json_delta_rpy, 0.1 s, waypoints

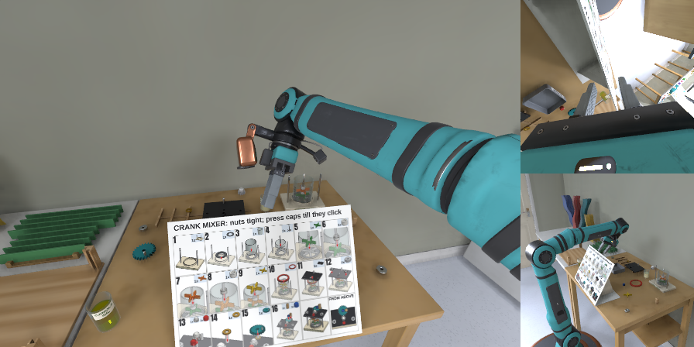R 374 267 1086, -53 27 -80, -85 -18 50, 40. Base. Camera -66 252 1393, 88 6 -47, 7 -100 -1

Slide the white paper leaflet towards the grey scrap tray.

{"arm": {"position": {"x": -10.7, "y": 6.0, "z": -18.8}, "rotation": {"roll": -0.5, "pitch": -0.3, "yaw": -0.9}}, "base": {"forward": 0.1, "left": -0.5, "turn_left": 0.0}}
